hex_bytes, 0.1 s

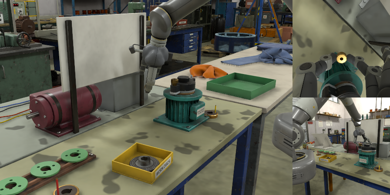R 11 334 1185, -19 96 21, 2 -21 98, 23, tips 0 -23 175, 30 105 171, 0 23 178, -30 102 172. Camera 495, 0 31 95, 100 -1 0

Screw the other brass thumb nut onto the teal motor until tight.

78C85B72C7F081660DF318008008008007E980B8008108038007F0809
